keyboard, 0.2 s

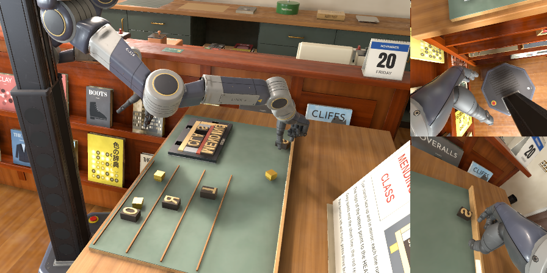R 273 577 959, 2 100 2, 71 -3 71, 30, tips 15 15 124, 15 78 126, 6 44 74, -10 40 66, -22 39 59. L -265 655 1242, -51 82 -25, -84 -54 -8, 96, tips 15 12 123, 21 -106 124, 4 -106 125, -13 -107 122, -28 -104 102. Base. Camera 645, 1 51 86, 100 -3 0

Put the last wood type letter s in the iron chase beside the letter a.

B 0 -1 3.8
